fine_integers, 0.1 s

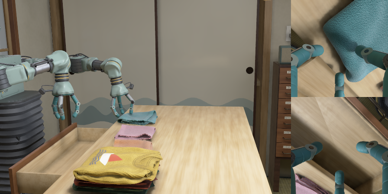R 510 -240 914, 6 -12 -99, -17 98 -13, 65, tips 0 -41 147, 35 20 147, -35 20 146. L 697 48 859, 19 -2 -98, 98 -8 19, 61, tips 0 39 146, 34 -19 147, -33 -19 147. Base. Camera 1155 -1625 1290, -20 96 -20, 98 19 -3
51049,-23977,91398,-2726,30701,-1908,6529,0,-4071,14660,3529,2032,14660,-3497,2043,14620,69665,4844,85934,21999,20293,1960,6148,0,3855,14642,3378,-1948,14682,-3348,-1935,14661,0,0,0

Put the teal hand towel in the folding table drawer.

51051,-23968,91403,-2727,30701,-1906,6537,0,-4080,14657,3541,2039,14654,-3507,2049,14613,69821,4743,84792,21995,20289,1972,6191,0,3872,14643,3395,-1972,14683,-3364,-1958,14662,-12,4,0
